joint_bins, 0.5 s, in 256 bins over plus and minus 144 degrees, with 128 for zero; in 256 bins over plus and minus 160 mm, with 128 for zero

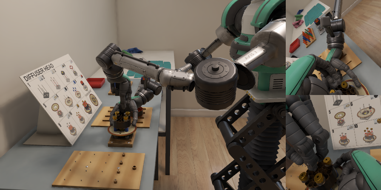R joints 42 26 -66 85 32 -18 84, 528 96 881, 1 86 -51, 100 0 1, 47, tips 15 4 125, 15 89 125, 6 44 74, -10 40 66, -21 39 59. L joints 64 36 -57 79 96 -80 -60, 514 104 964, 0 0 -100, 7 100 0, 21, tips 15 -29 124, 24 -65 125, 6 -65 125, -10 -40 66, -21 -39 59. Torso joints 312. Base. Camera 372 929 1296, 9 -94 -34, -100 -8 -2

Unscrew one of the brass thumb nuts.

128 128 128 128 128 128 128 125 127 128 128 128 128 128 128 128 128 128 128 128 128 128 128 134 116 124 110 129 110 96 63 128 128 128 128 128 128 128 128 128 128 128 128 128 128 128 128 128 128 128
